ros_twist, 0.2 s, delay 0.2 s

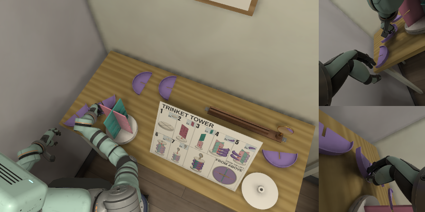R 534 2 51, 22 -26 -94, 97 10 20, 0, tips 13 33 104, 23 42 104, 6 44 106. L 367 184 105, 21 -1 -98, -97 9 -21, 29, tips 13 -19 104, 20 -60 105, 5 -61 105. Base. Camera -21 -401 1222, 45 7 -89, 3 -100 -6

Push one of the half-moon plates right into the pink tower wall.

right_twist: {linear: {x: -0.035, y: -0.005, z: 0.232}, angular: {x: -0.02, y: -0.19, z: 0.25}}
right_gripper: {position: 0.000}
right_thumb: {thumb_x: 0.000, thumb_y: 0.000, thumb_z: 0.000}
right_index: {index_x: 0.000, index_y: 0.000, index_z: 0.000}
right_middle: {middle_x: 0.000, middle_y: 0.000, middle_z: 0.000}
left_twist: {linear: {x: 0.000, y: 0.000, z: 0.000}, angular: {x: 0.00, y: 0.00, z: 0.00}}
left_gripper: {position: 0.030}
left_thumb: {thumb_x: 0.000, thumb_y: 0.000, thumb_z: 0.000}
left_index: {index_x: 0.000, index_y: 0.000, index_z: 0.000}
left_middle: {middle_x: 0.000, middle_y: 0.000, middle_z: 0.000}
cmd_vel: {linear: {x: 0.000, y: 0.000}, angular: {z: 0.00}}
